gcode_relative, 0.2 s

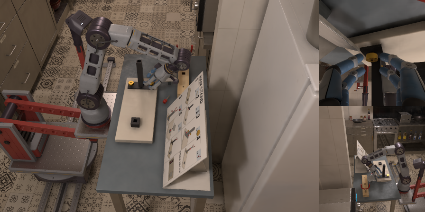R 637 28 65, -64 17 -75, -25 -97 -1, 35, tips 18 -25 146, 18 25 146, -18 25 146, -18 -24 147. Base. Camera 784 -1029 1121, -6 64 -76, 100 7 -2

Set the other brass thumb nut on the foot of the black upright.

G91 G1 X1.8 Y-0.5 Z-0.8 A0.0 B0.0 C0.0 S33.6
M100 (middle) 0.0 -1.8 0.0
